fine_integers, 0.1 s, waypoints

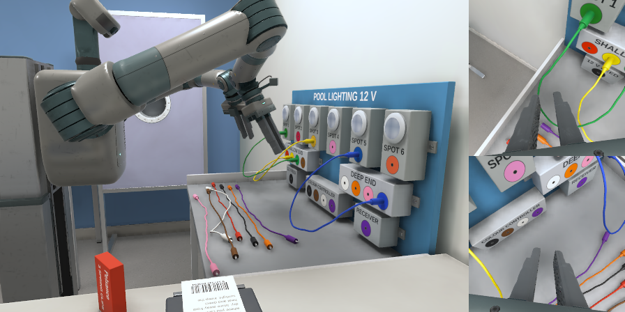R 612 -25 227, 42 -22 -88, -68 -72 -15, 22. L 599 327 231, 39 33 -86, 66 -75 1, 22. Base. Camera 259 -982 388, 21 96 -18, 98 -21 0
61152,-2531,22685,27741,-11602,7548,2220,59892,32702,23091,-26863,-10081,-7361,2223,0,0,0

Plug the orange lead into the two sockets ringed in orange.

57727,-8955,20685,25948,-13741,7063,2220,56749,32354,20091,-25481,-12375,-6911,2223,13,0,-2
